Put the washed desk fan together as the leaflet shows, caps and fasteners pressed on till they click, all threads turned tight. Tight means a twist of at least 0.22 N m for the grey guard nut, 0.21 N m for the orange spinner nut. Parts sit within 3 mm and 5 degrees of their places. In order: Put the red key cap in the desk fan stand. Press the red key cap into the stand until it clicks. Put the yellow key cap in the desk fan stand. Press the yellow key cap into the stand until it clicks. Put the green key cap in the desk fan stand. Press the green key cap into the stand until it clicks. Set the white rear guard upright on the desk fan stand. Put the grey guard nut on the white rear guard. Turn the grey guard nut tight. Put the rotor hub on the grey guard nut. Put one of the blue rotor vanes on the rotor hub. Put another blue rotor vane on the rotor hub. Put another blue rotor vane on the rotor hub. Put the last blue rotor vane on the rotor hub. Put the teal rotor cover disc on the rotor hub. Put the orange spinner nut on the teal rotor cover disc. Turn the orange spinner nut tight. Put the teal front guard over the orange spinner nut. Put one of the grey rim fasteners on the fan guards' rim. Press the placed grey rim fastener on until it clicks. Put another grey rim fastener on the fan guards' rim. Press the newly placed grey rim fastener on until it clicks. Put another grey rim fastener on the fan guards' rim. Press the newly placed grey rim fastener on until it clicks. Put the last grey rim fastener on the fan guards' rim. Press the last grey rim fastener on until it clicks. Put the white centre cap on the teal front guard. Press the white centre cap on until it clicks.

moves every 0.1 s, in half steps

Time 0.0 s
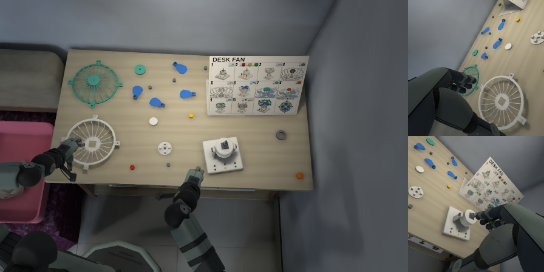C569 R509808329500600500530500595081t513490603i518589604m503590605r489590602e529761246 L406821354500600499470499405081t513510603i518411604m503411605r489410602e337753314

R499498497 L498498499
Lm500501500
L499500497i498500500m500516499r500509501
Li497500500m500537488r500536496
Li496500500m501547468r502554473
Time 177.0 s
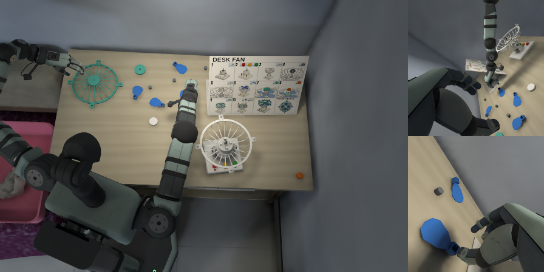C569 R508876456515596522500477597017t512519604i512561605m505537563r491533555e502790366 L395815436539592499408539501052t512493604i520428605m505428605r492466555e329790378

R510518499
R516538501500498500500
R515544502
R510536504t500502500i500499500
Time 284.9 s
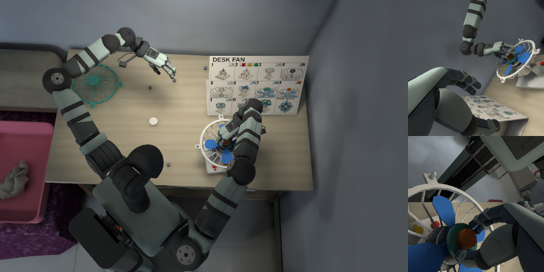C569 R545847384497600499419497441036t513515605i520563606m506563605r492534555e546780332 L482815438536592485416539537053t512494604i520428605m505428605r492466555e396775403

R499500494500450500500t500505500i500494500m500495500
Rt500505500i500494500m500495500
R501500494500512500500i500494500m500495500
R500500496500532500500t500499500i499499500m500495500
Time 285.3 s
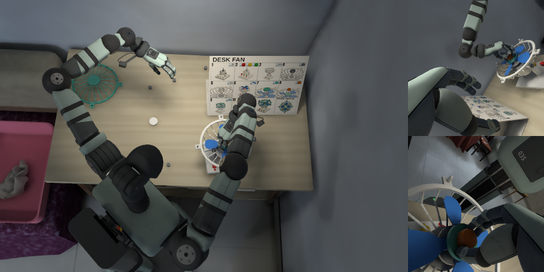C569 R545847384498600498432497427026t512519605i521557606m506557605r492534555e543782335 L482815438536592485416539537053t512494604i520428605m505428605r492466555e396775403

R500498496500562500500t500502499i499497499m500499499
R500500496500592500500t501511497i499493498m499496498r500500499
R500498496500608500500t502519495i499489497m499493497r500500497
R499498494500614500500t504523493i498488496m499491496
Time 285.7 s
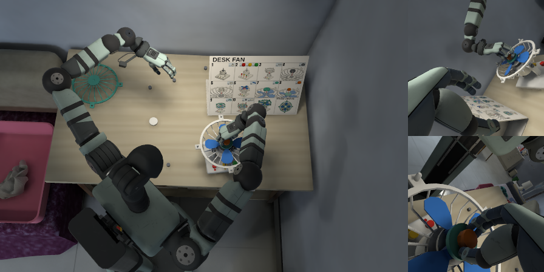C569 R545847384497600500403497478022t510521604i521556605m505556605r492534554e554777324 L482815438536592485416539537053t512494604i520428605m505428605r492466555e396775403

R498496496500614500500
R496496495500614500500t506521494i498489497m500492497r500500498
R496496495500614500500t507521494r500500498
R496496495500614500500t508521494r500500498e539496425
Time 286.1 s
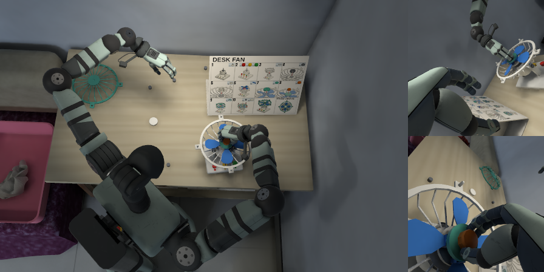C569 R545847384498600502418497557021t509521604i520555605m505555605r492534551e568772305 L482815438536592485416539537053t512494604i520428605m505428605r492466555e396775403

R496496495501614498500
R496496495501614498500r500500498
R495496497500614500500e483474504
R495498497500612500500t509521493i498488496r500501498
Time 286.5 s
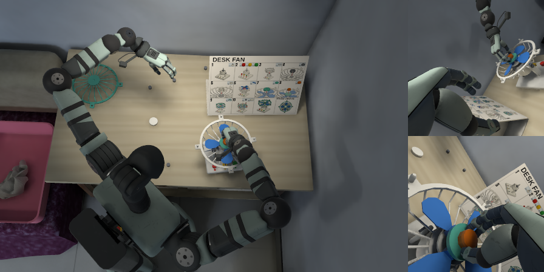C569 R545847384500600502487498599021t509522604i520555605m505555605r492534549e569769298 L482815438536592485416539537053t512494604i520428605m505428605r492466555e396775403

R495498497501610498500
R497496498501608498500
R496496500501600498500t505511498i499494499m500495499e413478592
R496496500501586498500t499500500i500499500m500499500r500499501
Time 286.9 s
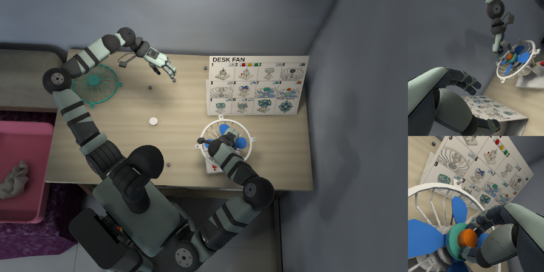C569 R545847383501600502559498581021t510522604i521556606m505556605r492535548e555761312 L482815438536592485416539537053t512494604i520428605m505428605r492466555e396775404

R496496500501560498500t499499500i499500500m500501500
R498496499501530498500i500501500
Rt501500500m500500499
Rt502500500i500501500m500501500
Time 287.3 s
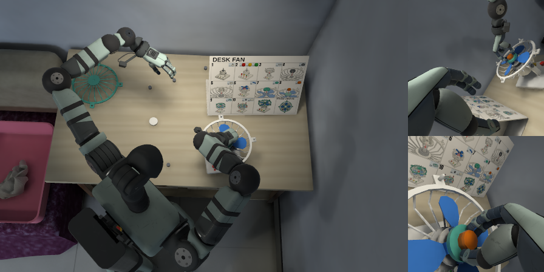C569 R545847384502600502579497562026t508519604i521557606m505558605r492534549e547761319 L482815438536592485416539537053t512494604i520428605m505428605r492466555e396775404

Rt502496499i500505499m500504499
Rt503493500i500507500m500508500r500500503
Rt503494500i499506500m500506500r500500505
R499500497500498500500t502498500
